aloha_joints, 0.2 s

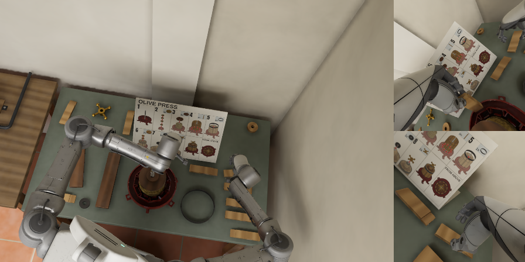R joints 54 67 -79 97 53 -30 37, 691 -342 70, 0 0 -100, 91 40 0, 47, tips 13 19 134, 25 82 136, 7 83 136, -11 43 71. L joints 77 26 -72 109 54 -100 84, 596 -41 235, -17 19 -97, -98 9 19, 5, tips 17 -39 134, 26 -60 136, 7 -61 135, -11 -46 60. Torso joints 760. Base. Camera -9 -191 1769, 44 4 -90, 32 -94 11
[1.349, 0.457, -1.253, 1.894, 0.946, -1.740, 1.458, 0.05, 0.017, -0.039, 0.134, 0.026, -0.060, 0.136, 0.007, -0.061, 0.135, -0.011, -0.046, 0.060, 0.939, 1.165, -1.386, 1.685, 0.922, -0.525, 0.651, 0.46, 0.013, 0.019, 0.134, 0.025, 0.082, 0.136, 0.007, 0.083, 0.136, -0.011, 0.043, 0.071, 0.760, 0.000, 0.000, 0.000]

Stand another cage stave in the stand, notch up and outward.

[1.340, 0.455, -1.261, 1.927, 0.937, -1.766, 1.493, 0.00, 0.015, -0.056, 0.128, 0.024, -0.051, 0.132, 0.006, -0.053, 0.132, -0.011, -0.046, 0.061, 0.909, 1.137, -1.383, 1.650, 0.894, -0.506, 0.653, 0.46, 0.013, 0.019, 0.134, 0.025, 0.082, 0.136, 0.007, 0.083, 0.135, -0.011, 0.043, 0.071, 0.760, 0.000, 0.000, 0.000]
